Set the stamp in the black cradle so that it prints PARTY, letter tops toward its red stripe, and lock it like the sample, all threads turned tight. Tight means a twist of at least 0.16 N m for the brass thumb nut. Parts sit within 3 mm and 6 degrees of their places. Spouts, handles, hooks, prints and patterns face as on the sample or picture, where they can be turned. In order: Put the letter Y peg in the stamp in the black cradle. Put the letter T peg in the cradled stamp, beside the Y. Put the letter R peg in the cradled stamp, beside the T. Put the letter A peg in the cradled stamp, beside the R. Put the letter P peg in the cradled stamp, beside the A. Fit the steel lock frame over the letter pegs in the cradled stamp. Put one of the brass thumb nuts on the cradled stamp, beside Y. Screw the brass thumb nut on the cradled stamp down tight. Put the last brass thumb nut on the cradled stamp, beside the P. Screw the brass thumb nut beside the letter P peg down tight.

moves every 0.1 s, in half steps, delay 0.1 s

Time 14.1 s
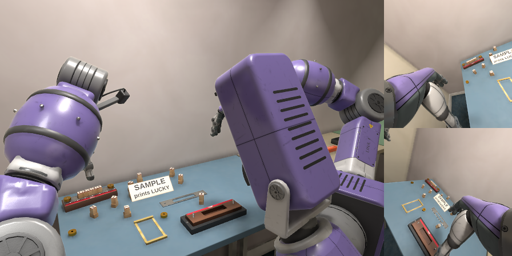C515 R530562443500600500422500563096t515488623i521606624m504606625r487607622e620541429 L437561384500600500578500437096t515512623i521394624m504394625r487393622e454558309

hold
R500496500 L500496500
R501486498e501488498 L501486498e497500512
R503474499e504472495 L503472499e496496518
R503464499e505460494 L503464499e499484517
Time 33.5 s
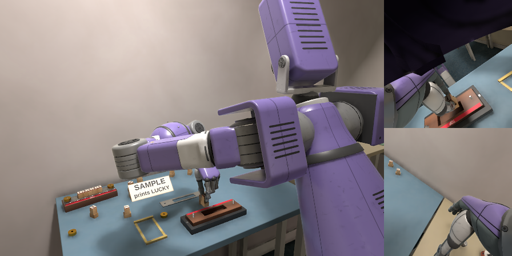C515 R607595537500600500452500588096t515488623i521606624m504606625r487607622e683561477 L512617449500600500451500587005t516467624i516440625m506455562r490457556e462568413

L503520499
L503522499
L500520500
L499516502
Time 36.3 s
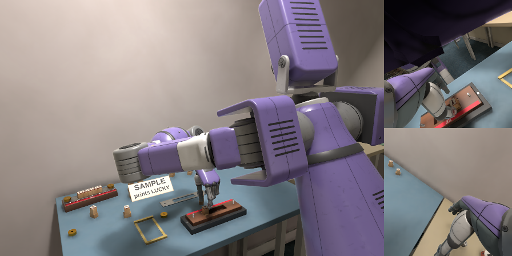C515 R607595537500600500452500588096t515488623i521606624m504606625r487607622e683561477 L511619449500600500449499586025t515481624i515425625m506457569r490460563e462568411

L422484512498452499500m500500503
L398496514498438499500m500500502r500500501
L382500515500428500500
L382500515502428501500
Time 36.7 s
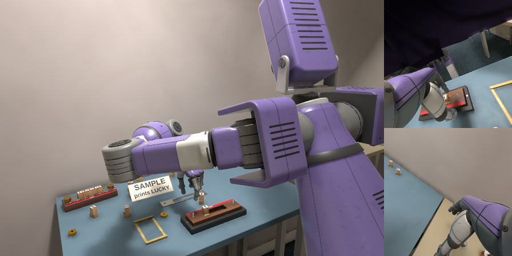C515 R607595537500600500452500588096t515488623i521606624m504606625r487607622e683561477 L492616452500600499419501559026t515482624i515425625m506457574r490460565e458564398

L382502515501428503500e493484459
L380506516499426502500e495486469
L381516517500428500500e499494479
L384526516502430501500
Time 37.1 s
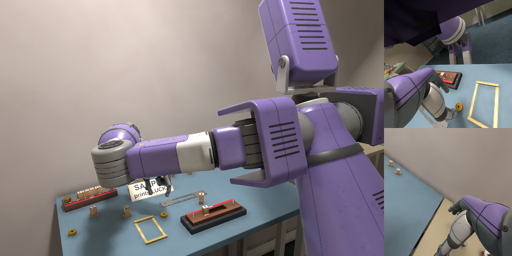C515 R607595537500600500452500588096t515488623i521606624m504606625r487607622e683561477 L466617455501600499400501507026t515482624i515425625m506457574r490460566e457562391

L396532515501436503500
L414532515499446502500
L444524511501466503500
L473514505501484503500
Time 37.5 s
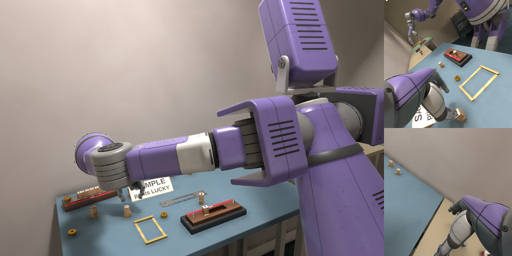C515 R607595537500600500452500588096t515488623i521606624m504606625r487607622e683561477 L444623458501600500407501463026t515482624i515425625m506457574r490460566e457564392

L492506503499494502500
hold
hold
hold
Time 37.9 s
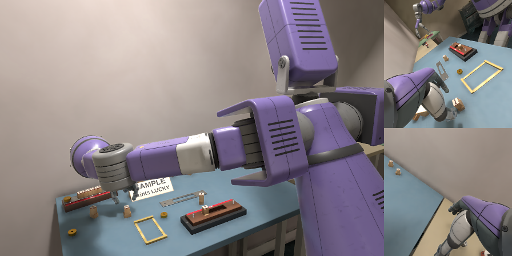C515 R607595537500600500452500588096t515488623i521606624m504606625r487607622e683561477 L442624458500600500409500458026t515482624i515425625m506457574r490460566e457564392

L502504496
L503510493t500498500i500503500
L503518493i500502500
L502524496t501494499i501506499m500500499r500500499
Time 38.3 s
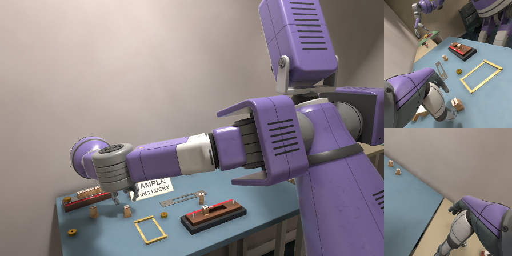C515 R607595537500600500452500588096t515488623i521606624m504606625r487607622e683561477 L442626457500600500409500458025t515481624i515426625m506457574r490460566e457565391

L501528498t500497500i500502500m499500500r500500501
L500526500t500498500i500503500r499500500
L500520500t500501501i499500501m500500501r500500501
L502512501t500497500i499504500
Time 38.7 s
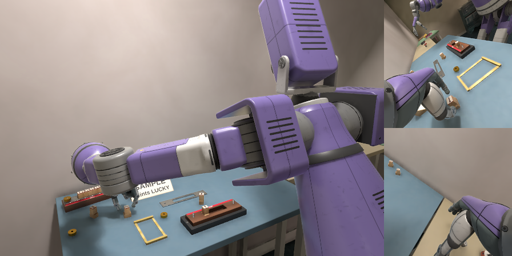C515 R607595537500600500452500588096t515488623i521606624m504606625r487607622e683561477 L443631457500600500409500458020t515478624i516429625m506457574r490460566e458567392

L500506500t500496500i500505500
Lt500496500i500506500
Lt500496500i500505500
Li500505500
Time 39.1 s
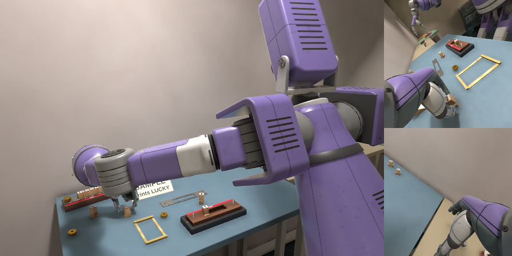C515 R607595537500600500452500588096t515488623i521606624m504606625r487607622e683561477 L443633457500600500409500459014t515474624i515434626m506457574r490460566e458568392

Lt500497500i501506500
Lt500497500i501506500
Lt500496500i501506500
Li500506500
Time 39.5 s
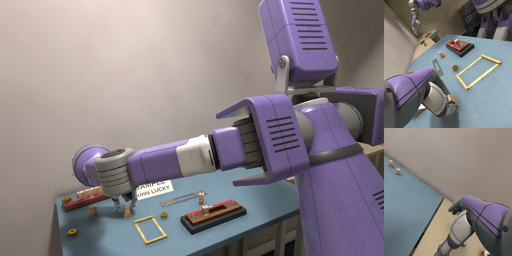C515 R607595537500600500452500588096t515488623i521606624m504606625r487607622e683561477 L443633457500600500409500459008t515471624i516440626m506457574r490460566e458568392

Lt500499500i500503499
Lt500495498i501507497m500500498r500500499
L500500500t501490497i502510496m500500497r500500497
Lt501488497i502510496m500500497
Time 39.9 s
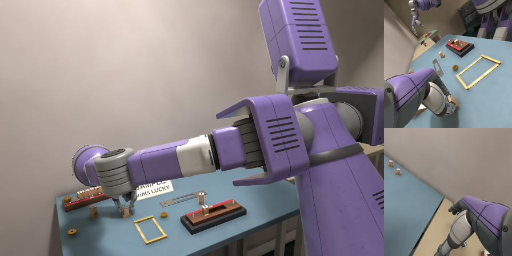C515 R607595537500600500452500588096t515488623i521606624m504606625r487607622e683561477 L443633457500600500409500459006t515471624i516443625m506457574r490460566e458568392

Lt501488497i502510496m500500497r500500497
Lm500500497r500500497
Lm500500497r500500497
L500492500m500500497r500500497
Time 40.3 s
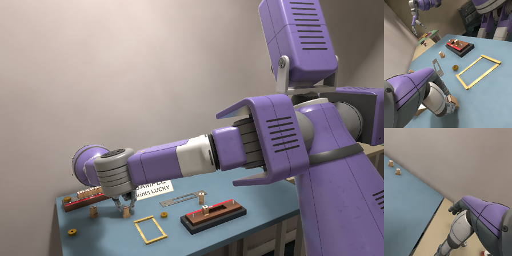C515 R607595537500600500452500588096t515488623i521606624m504606625r487607622e683561477 L443633457500600500409500459005t515470624i517443625m506456570r490460562e458568392

L500482500
L500460500m500500497r500499497
L504438500500502500500e493470486
L516430499500508500500m500500497r500499498
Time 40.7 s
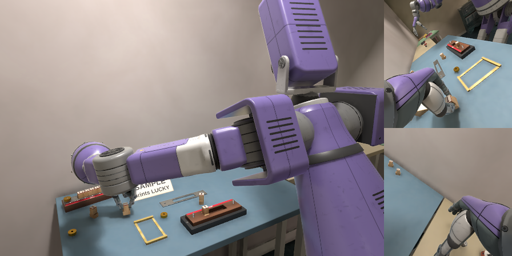C515 R607595537500600500452500588096t515488623i521606624m504606625r487607622e683561477 L443626457500600500409500459005t515470624i517443625m506456566r490459558e457564390

L530434497500518500500
L557456496501534498500i501510497m500499498r500499499
L585476493501548498500
L603492493500558500500
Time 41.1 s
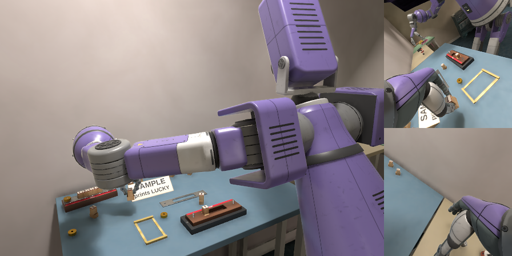C515 R607595537500600500452500588096t515488623i521606624m504606625r487607622e683561477 L452614456500600500403500477006t515470624i517443625m506456564r490458557e457561388

L610498492498564499500t502489497i501511496m500499499r499499499
L613500491498566499500e502504528
L613502491499566497500e504504535
L614502492499566497500e506510545
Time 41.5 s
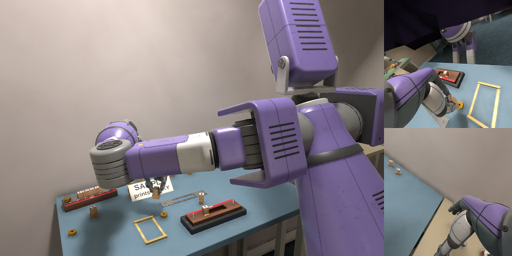C515 R607595537500600500452500588096t515488623i521606624m504606625r487607622e683561477 L477613454499600500403499525006t516470624i516443625m506455563r489457556e457562393

L613506491498566499500e509514557
L614510492500566500500
L608512491501562498500
L597514491499556497500
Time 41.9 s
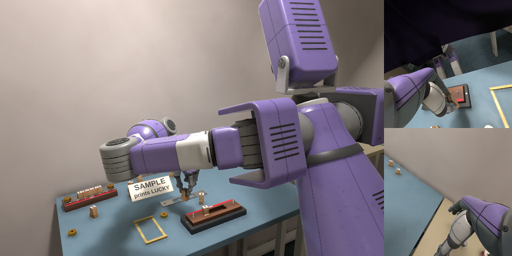C515 R607595537500600500452500588096t515488623i521606624m504606625r487607622e683561477 L502615452499600500428499569006t516470624i516443625m506455563r489457556e460566407

L578512495498544499500
L550508497500528500500
L523504498501512498500
L510502498
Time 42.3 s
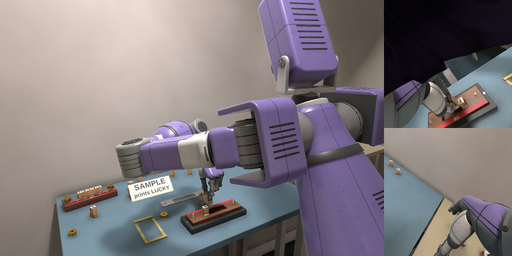C515 R607595537500600500452500588096t515488623i521606624m504606625r487607622e683561477 L516617451499600500450499587006t516470624i516443625m506455563r489457556e464569417

hold
hold
hold
L499508502
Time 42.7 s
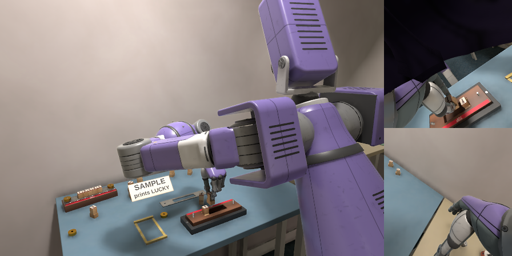C515 R607595537500600500452500588096t515488623i521606624m504606625r487607622e683561477 L517617451500600500451500587006t516470624i516443625m506455563r489457556e464569417

L499516502500502500500
L500518500
L501520498
L498520499
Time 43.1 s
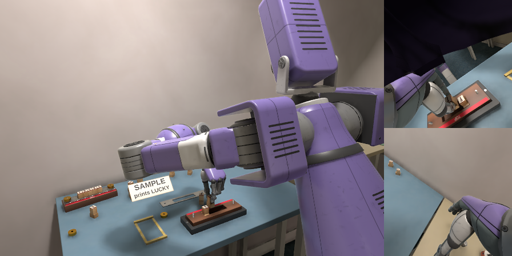C515 R607595537500600500452500588096t515488623i521606624m504606625r487607622e683561477 L517621451500600500451500587006t516470624i516443625m506455563r489457556e465571417

L498516499
L496514498
L496512498
L498510499
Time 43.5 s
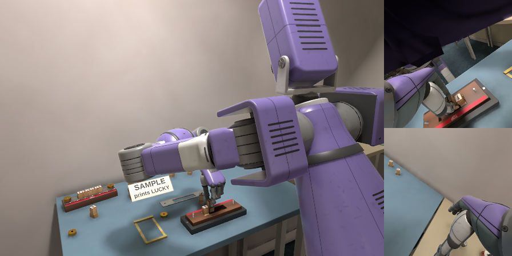C515 R607595537500600500452500588096t515488623i521606624m504606625r487607622e683561477 L516624451500600500452500587006t516470624i516443625m506455563r489457556e465572417

L500510500e501498503
L500512500
L500514500
L500514500
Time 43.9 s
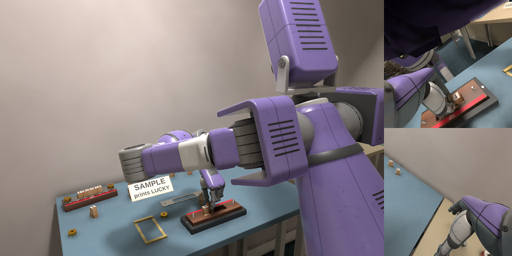C515 R607595537500600500452500588096t515488623i521606624m504606625r487607622e683561477 L516627451500600500451500587006t516470624i516443625m506455563r489457556e465573416

L500512500
L500508500
L500504500
hold
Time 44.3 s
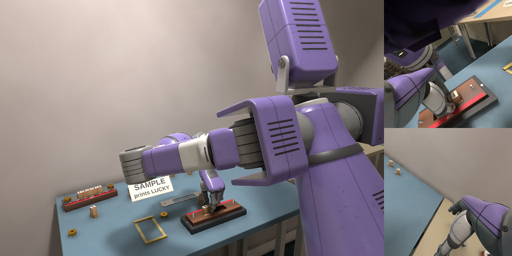C515 R607595537500600500452500588096t515488623i521606624m504606625r487607622e683561477 L516629451500600500452500587006t516470624i516443625m506455563r489457556e465574416

hold
L500502500t500494499i501505499
Lt500499500i500500501
Lt500501500i500499500
Lt500502500i500499499
L500502500t500502500i500498499
L500500500t500499500i500501500
L500490500t500504500i499496500
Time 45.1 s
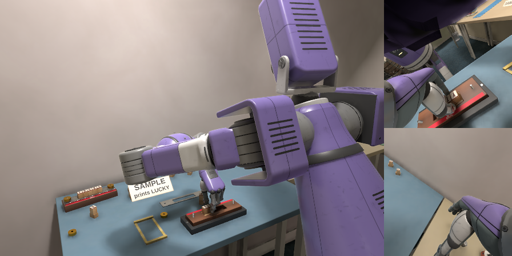C515 R607595537500600500452500588096t515488623i521606624m504606625r487607622e683561477 L516629451500600500451500587010t516472624i516440625m506455563r489457556e465574416

L500478500t500510500i499488500m500502504r500502504
L500458500t500513500i499485500m500501504r500501505
L497444501500496500500t500508500m500500506r501501505
L484450501500484500500t500502500i500494500m500500506r501501506
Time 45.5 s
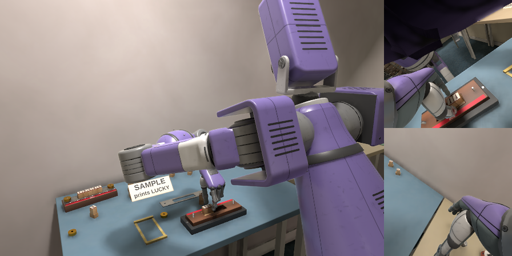C515 R607595537500600500452500588096t515488623i521606624m504606625r487607622e683561477 L516622451500600501451500587025t516482624i515428626m506456566r489458560e464571416

L469464501498470499500m500500506
L448484502498448499500m500501505r500501504e476478442
L429494504500428500500e472476418
L419500504500418500500e477480408
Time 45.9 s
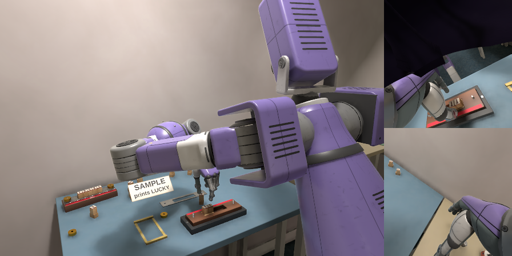C515 R607595537500600500452500588096t515488623i521606624m504606625r487607622e683561477 L507616451500600500427500568027t516482624i515424626m506456573r490460565e459566404

L417500503500414500500e484482406
L416500505500412500500e490480409
L419502504500416500500e495480420
L414500504500414500500
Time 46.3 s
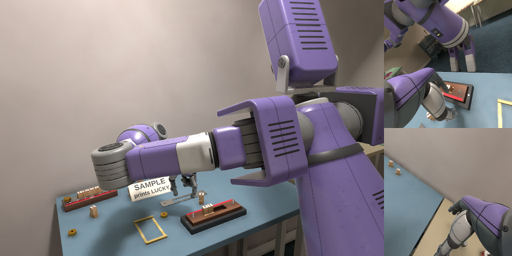C515 R607595537500600500452500588096t515488623i521606624m504606625r487607622e683561477 L489616452500600500400500510027t516482624i515424626m506457574r490460566e457562385

L414500504502414501500
L416500505501414503500
L417500503499414502500
L417500503500414500500
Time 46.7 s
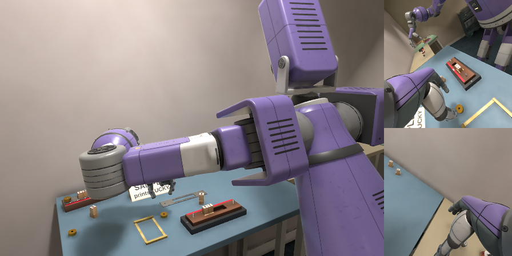C515 R607595537500600500452500588096t515488623i521606624m504606625r487607622e683561477 L470616453500600500416500446027t516482624i515424626m506457574r490460566e458557370

L419500504502416501500
L416500505502414501500
L416502505500414500500
L416506505499412502500
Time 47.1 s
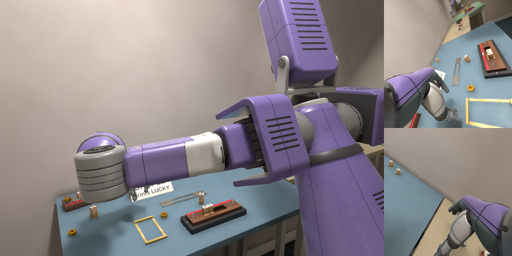C515 R607595537500600500452500588096t515488623i521606624m504606625r487607622e683561477 L452616454501600500467500406027t516482624i515424626m506457574r490460566e460554362

L418510506499414502500
L416514505501414503500
L416520505501412503500
L418524506499414502500
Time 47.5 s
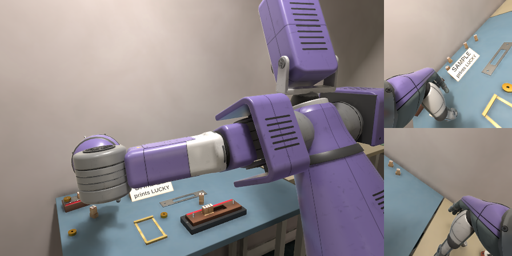C515 R607595537500600500452500588096t515488623i521606624m504606625r487607622e683561477 L435618454500600500524500403027t516482624i515424626m506457574r490460566e461554361

L419524508499414502500e488518545
L429520506499426502500e489516546
L440516505499438502500e491514542
L463514503499458502500
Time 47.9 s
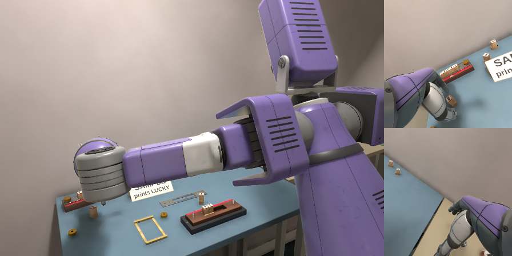C515 R607595537500600500452500588096t515488623i521606624m504606625r487607622e683561477 L418622455501600500576500435027t516482624i515424626m506457574r490460566e459557369

L481508502498478504500
hold
hold
hold
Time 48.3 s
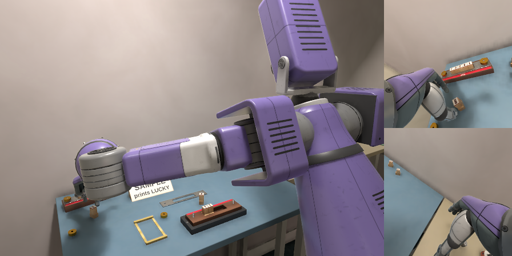C515 R607595537500600500452500588096t515488623i521606624m504606625r487607622e683561477 L412624456500600500588500452027t516482624i515424626m506457574r490460566e458559374

hold
L502506505
L503510508t500497500i500503500
L504518506
